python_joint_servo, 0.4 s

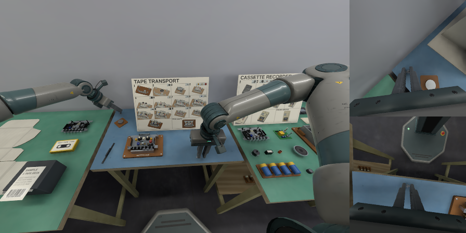R joints 98 38 -109 139 -97 76 -77, 397 -152 35, 0 0 -100, 3 100 0, 15. L joints 92 51 -104 85 -86 49 -5, 754 327 40, 37 -28 -88, -61 -79 0, 13. Torso joints 628. Base. Camera 137 -5 557, 71 -5 -70, -7 -100 0
right.servo_j([1.704, 0.660, -1.908, 2.431, -1.697, 1.327, -1.344])
right.gripper.move(0.015)
left.servo_j([1.598, 0.898, -1.815, 1.491, -1.499, 0.860, -0.085])
left.gripper.move(0.013)
torso.move(0.628)
base.move(0.000, 0.000, 0.000)

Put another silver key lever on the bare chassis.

right.servo_j([1.682, 0.656, -1.918, 2.421, -1.724, 1.323, -1.343])
right.gripper.move(0.010)
